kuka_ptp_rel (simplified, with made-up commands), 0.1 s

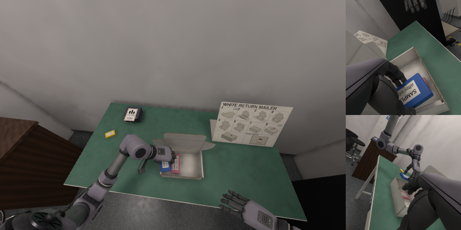R joints -18 52 113 -76 69 100, 291 -221 1023, 3 34 -94, 8 94 34, 96, tips 15 -12 123, 26 106 124, 5 106 125, -16 106 122, -39 101 104. L joints -4 19 122 -132 88 138, 353 139 978, 0 -1 -100, -52 85 -1, 51, tips 15 -13 124, 23 -79 125, 5 -79 125, -14 -79 122, -34 -74 109. Torso joints 545. Base. Camera 225 31 1649, 52 25 -81, 44 -90 0

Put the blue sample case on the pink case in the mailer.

R: PTP_REL {A1 0.07, A2 -0.21, A3 0.02, A4 -0.17, A5 0.11, A6 0.09}
R: GRIP(95.5)
L: PTP_REL {A1 1.40, A2 -4.43, A3 -2.07, A4 -3.86, A5 1.03, A6 -2.39}
L: GRIP(36.6)
